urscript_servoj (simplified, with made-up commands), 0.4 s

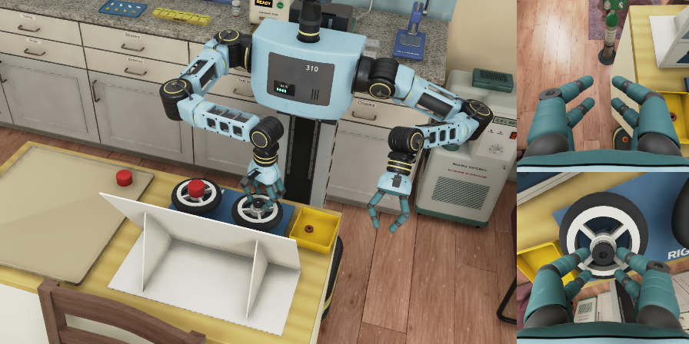R joints 81 16 -81 93 -98 97 4, 443 2 101, 0 0 -100, -31 -95 0, 35, tips 18 -26 131, 19 26 131, -19 25 131, -19 -25 131. L joints -17 74 19 136 54 -70 131, 469 333 141, 65 -1 -76, -1 -100 0, 24, tips 19 20 130, 19 -21 131, -19 -20 131, -19 20 131. Torso joints 689. Base. Camera 1494 293 1112, -73 -21 -64, -31 95 4
right: servoj([1.4205, 0.2830, -1.4191, 1.6252, -1.7152, 1.6865, 0.0692])
right: rq_move(175)
right: set_thumb([0.018, -0.026, 0.131])
right: set_index([0.019, 0.026, 0.131])
right: set_middle([-0.019, 0.025, 0.131])
right: set_ring([-0.019, -0.025, 0.131])
left: servoj([-0.3004, 1.2877, 0.3259, 2.3682, 0.9396, -1.2228, 2.2921])
left: rq_move(200)
left: set_thumb([0.019, 0.020, 0.130])
left: set_index([0.019, -0.021, 0.131])
left: set_middle([-0.019, -0.020, 0.131])
left: set_ring([-0.019, 0.020, 0.131])
set_torso([0.689])
set_base([0.000, 0.000, 0.0000])

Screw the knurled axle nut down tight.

right: servoj([1.4523, 0.3444, -1.4522, 1.6566, -1.6808, 1.6564, -1.0327])
right: rq_move(176)
right: set_index([0.019, 0.025, 0.131])
right: set_ring([-0.019, -0.024, 0.131])
left: set_ring([-0.019, 0.021, 0.131])
